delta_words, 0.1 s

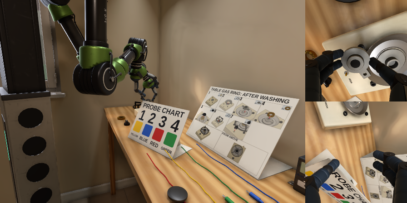R -14 113 893, 51 77 38, 79 -60 16, 65, tips 0 -41 145, 12 40 146, -12 40 146. L -30 228 1215, -3 100 1, 100 3 -4, 48, tips 0 33 145, 12 -32 146, -12 -33 146. Base. Camera 359, 0 19 98, 100 -1 0

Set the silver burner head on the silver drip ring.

R right 56 up 16 near 58 tipnear 2 ccw 12 tipright 11 open 1t500500500i500500500m500501500 L right 68 up 2 near 22 cw 10 close 15t500487497i500510498m500511498 B500500500
